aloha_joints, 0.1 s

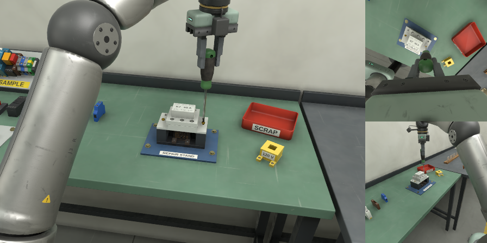R joints 15 33 -18 52 10 97 117, 577 -236 241, 0 0 -100, 55 -83 0, 31. Torso joints 415. Camera -161 -262 535, 84 9 -54, 14 -99 4
[0.254, 0.573, -0.323, 0.905, 0.178, 1.687, 2.047, 0.28, 0.415]

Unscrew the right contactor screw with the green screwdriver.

[0.297, 0.566, -0.231, 0.914, 0.127, 1.677, 1.550, 0.20, 0.415]
